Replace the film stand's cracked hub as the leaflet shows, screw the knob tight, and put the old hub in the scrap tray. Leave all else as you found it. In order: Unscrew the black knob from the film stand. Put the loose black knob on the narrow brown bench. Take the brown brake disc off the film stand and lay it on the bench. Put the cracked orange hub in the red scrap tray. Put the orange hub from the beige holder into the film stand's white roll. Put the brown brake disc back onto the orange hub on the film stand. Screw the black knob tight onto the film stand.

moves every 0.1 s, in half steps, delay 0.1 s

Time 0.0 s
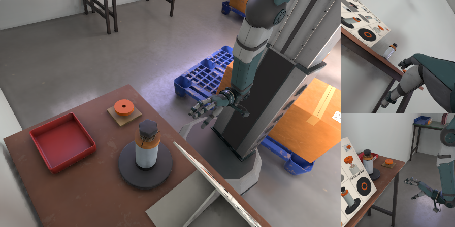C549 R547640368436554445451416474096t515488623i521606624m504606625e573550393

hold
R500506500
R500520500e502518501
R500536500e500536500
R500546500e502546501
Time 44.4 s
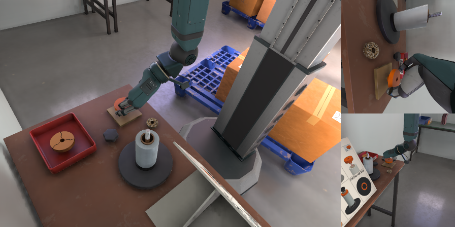C549 R484616359441577524460498408033t515513624i515578625m506544567e526485376

R507444485500498500500m500500497
R515436469500494500500
R522432453500488500500
R526430441500486500500m500501498
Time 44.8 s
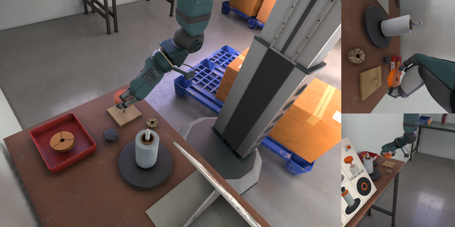C549 R486603353440577521465498406033t515513624i515578625m506544565e529472373

R529434434500484500500
R532438431501484498500
R535440427501482498500
R538444426500482500500
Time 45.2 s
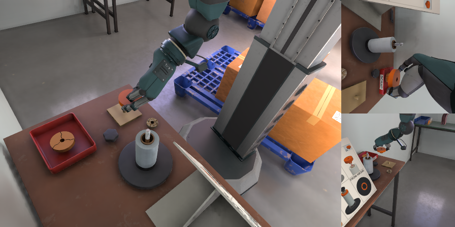C549 R493589338439578514476499403034t515513624i515578625m506545563e538459366

R540450425500482500500
R541454423500482500500
R538468426498484499500
R534486436498486499500
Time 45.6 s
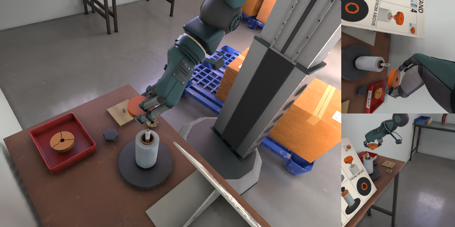C549 R501580322437578506489498401034t515513624i515578625m506545563e547451361

R522504459
R510514484500496500500
R503514497
R500510500
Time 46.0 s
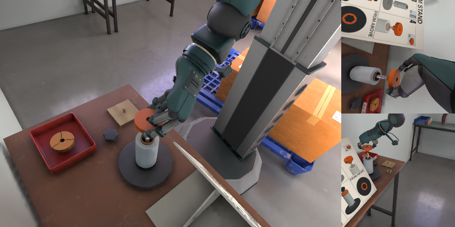C549 R504582317437578503493498400034t515513624i515578625m506545563e548453358

hold
hold
Rt502521497
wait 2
R500504500
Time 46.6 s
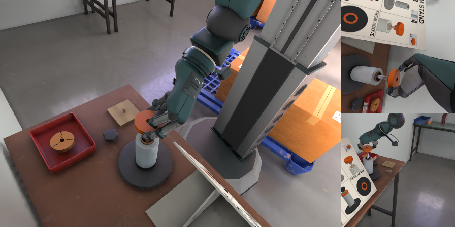C549 R504582317437578503493498400034t515512624i515578625m506545563e548453358

R500508500
R500508500
R500508500
R499508502
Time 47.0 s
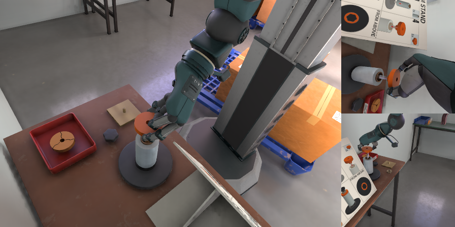C549 R504584317437578503493498400034t515512624i515578625m506545563e548455357

R499508502
R500504500
hold
hold
hold
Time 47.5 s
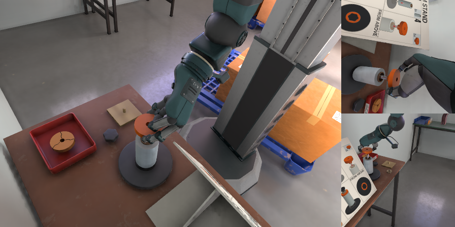C549 R504585317437578503493498400034t515512624i515578625m506545563e548456357

R500514500
R500528500
R502536501
R502532501
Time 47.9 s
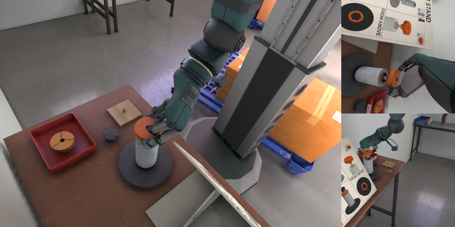C549 R504590317437578503493498400034t515512624i515578625m506545563e546460356

R500526500
R500520500
R500514500
R500510500
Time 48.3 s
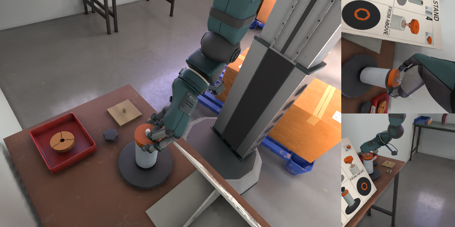C549 R504595317437578503493498400034t515512624i515578625m506545563e545465355

R502506501
hold
hold
hold
hold
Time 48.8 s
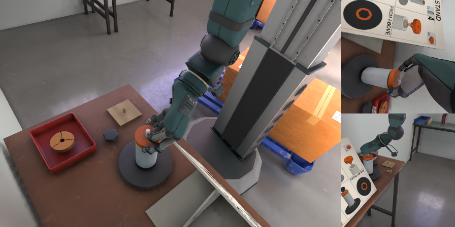C549 R504595317437578503493498400034t515512624i515578625m506545563e545465355

Rt502511499i501490499
R499498502t501500500i500499500
Rt500498500i500502500
R500492500t499496500i500504500
R500470500t499491500i500511500m500499503
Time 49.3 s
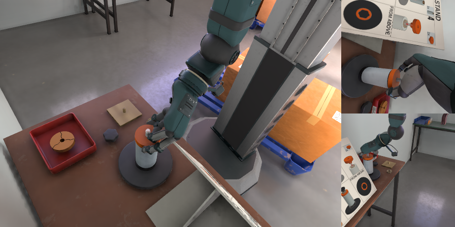C549 R504595317437578503493498400038t516510624i515581626m506545563e545465355

R499448504t499491500i500511500m500500506
R496442524499502502500t500496500i500506500m500500506
R492450548501506504500m500500506
R492470573500508506500m500499505
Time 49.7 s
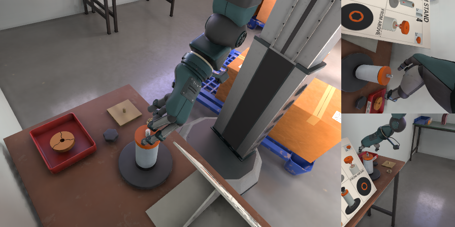C549 R503584322436577504491498400049t515503624i515590626m506544570e546454359

R497490590502510507500m500499504
R505520592502510507500
R509546585501508509500
R510568571501506509500
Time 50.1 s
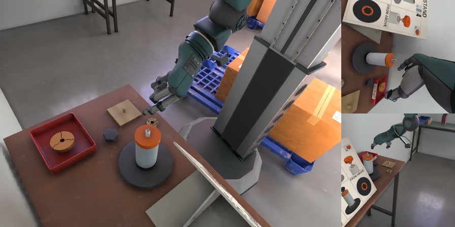C549 R504587341432573509485498401048t515503624i515590626m506543574e540458364

R509582556502504507500
R507592541502502507500
R507598530501500509500
R505592516502498507500
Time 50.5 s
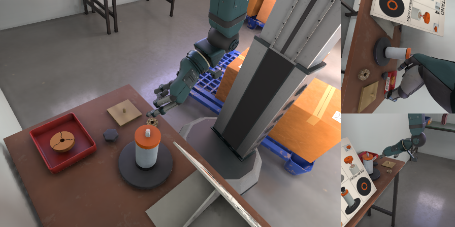C549 R506605350428569511483498402048t515503624i515590626m506543574e534480364

R504582508501498504500
R503556503
R502534501499500502500
R500518500
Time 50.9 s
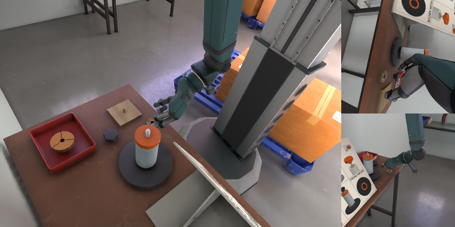C549 R506618351427567511483498401048t515503624i515590626m506543574e533494364

R500510500
hold
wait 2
R500502500t500505500i500496500
R500504500
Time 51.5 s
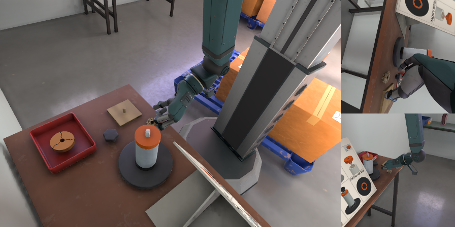C549 R506620351426567511483498401048t515503624i515590626m506543574e533495364

Rt500505500i500496500
R500502500t500504500i500496500
R500504500t500504500i500496500
R500504500t500504500i500496500
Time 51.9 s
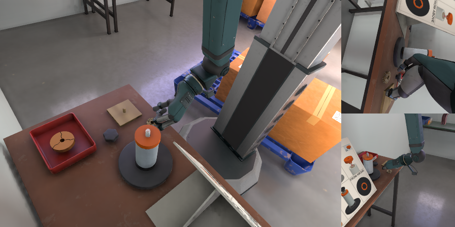C549 R506620351426567511483498401039t515509624i515585626m506543574e533496364

R500504500t500504500i500496500
R500504500t500503500i500496500
R500512500t500503500i500495500
R500520500t500503500i500495500
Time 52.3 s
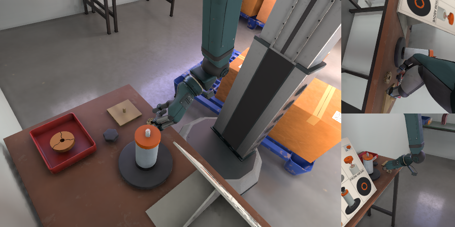C549 R506622351426567511483498401033t515514624i515580626m506543574e534498364

R500522500t500504500i500495500
R500518500t500504500i500494500
R500512500t500504500i500494500
R500506500t500504500i500494500
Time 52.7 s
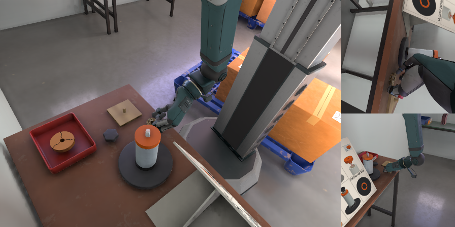C549 R506626351426567511483498401025t515518624i515573626m506543574e534501364

Rt501504500i500494500
Rt502505500i500493500
Rt501505500i500493500
Rt501501500i500497499
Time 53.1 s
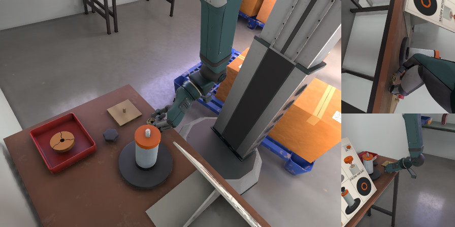C549 R506626351426567511483498401020t514520624i515568626m506543574e534501364

Rt502505499i501494498
Rt502509498i501491497m500500498
Rt503512498i502489497m500500497
Rm500500497
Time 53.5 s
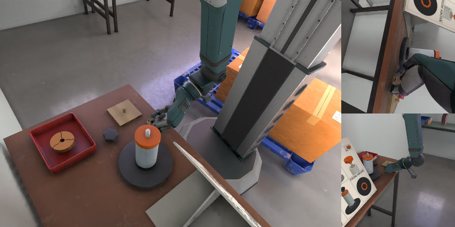C549 R506626351426567511483498401019t513521624i515566625m506543573e534501365

Rm500500497
Rm500500497
R502500501t502511498m500500497
R502484501
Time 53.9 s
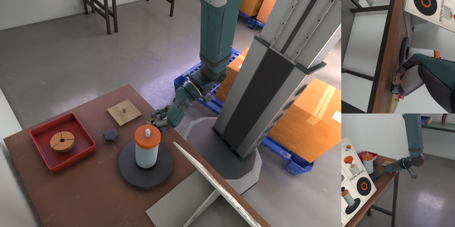C549 R506626351426567511483498401018t514521624i515566625m507543568e534501365

R501464498t502510498m500500497
R499442496t501507499i500493499m500500497
R498424493500498500500t501504499i500496499m500501498
R497412484500496500500t501505499i500495499m500501500
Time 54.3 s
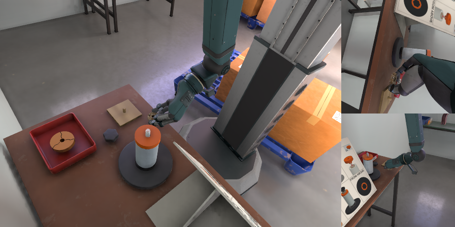C549 R506615350426567511484498401019t514521624i515566626m507544565e533490363

R498406474500494500500t501506499i501494498
R498406463500492500500t500508499i501493498
R495412452500492500500t500509499i501492498m500500499
R494420441500490500500i501491498
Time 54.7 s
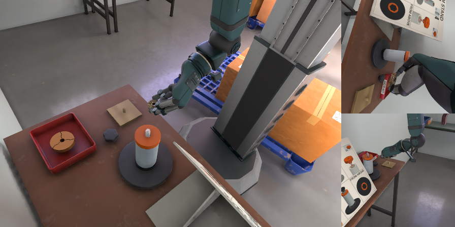C549 R506595342426567507489498401019t514521624i515566625m507544565e538469361

R495426433500488500500t501506499i501494499
R495436422500488500500t501505499i501496499m500500501
R495450416500488500500m500500502
R495482420500488500500t500505499
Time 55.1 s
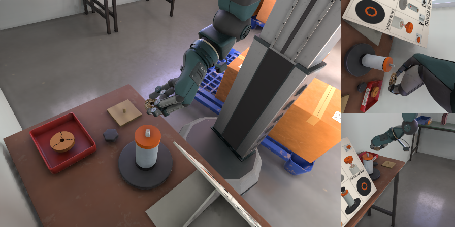C549 R504581326426567501498498400019t514521624i515566625m507544565e546455359

R497510434500490500500i500495499m500500502
R501522460i500494499
R503522484t500506499
R503516499t500505499m500500499
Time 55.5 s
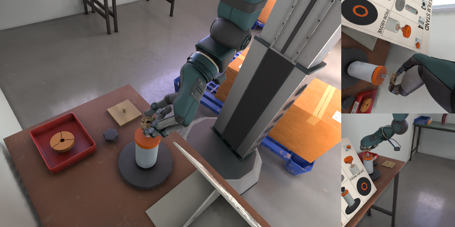C549 R504584317426567497502499400019t514521624i515566625m507544567e547459356

R500508500i501495499m499500500
R501504498
Rt500505500m500500501
hold
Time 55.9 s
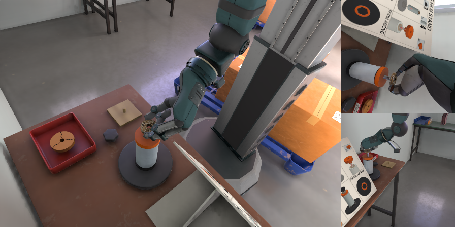C549 R504586317426567497502498400019t514521624i515566626m506544567e547460355

hold
R497504501
R495508503
R497508501
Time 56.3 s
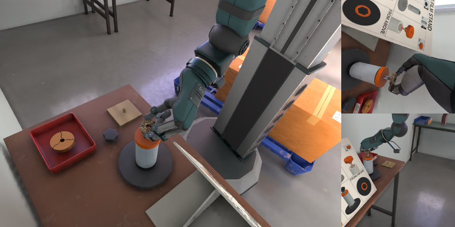C549 R503586317426567497502498400019t514521625i515566626m507544567e547461355

R500508500
R500508500
R500508500
hold
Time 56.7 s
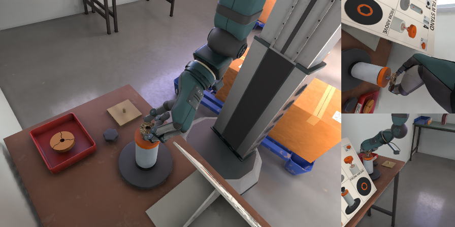C549 R503588317426567497502498400019t514521625i515566626m507544567e546463355

R500502500
hold
hold
R500510500
R499520502
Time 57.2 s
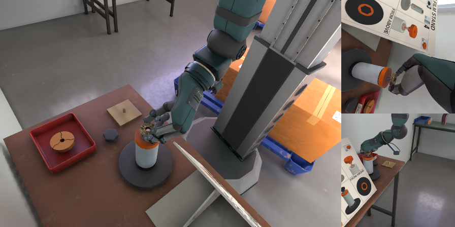C549 R503589317426567497502498400019t514521625i515566626m507544567e546464355

R499520502
R500512500
hold
hold
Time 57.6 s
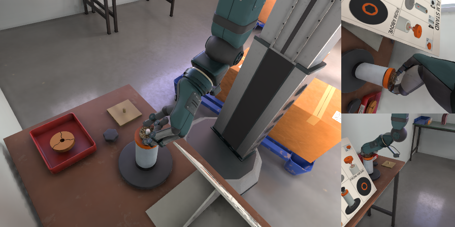C549 R503592317426567497502498400019t514521625i515566626m507544567e546466354

Rt500504499i500496499
Rt500501500i500499500
R500498500t500499500i500501500
R500494500t500497500i500503500
R500482500t500495500i500505500
R497472503500502500500t501487500i500516500m500500502
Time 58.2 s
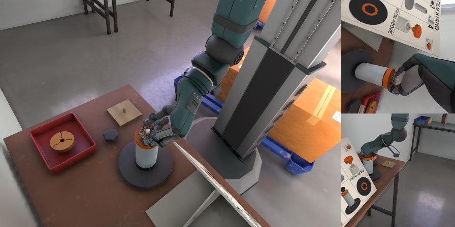C549 R503591317426567497502498400022t513519625i515568626m507544567e546465354

R475472517499508497500t501492500i500514500m500499504
R451482532500514494500t501496500m500500505
R433500543500520494500m500500504
R425518548500522494500m500500503
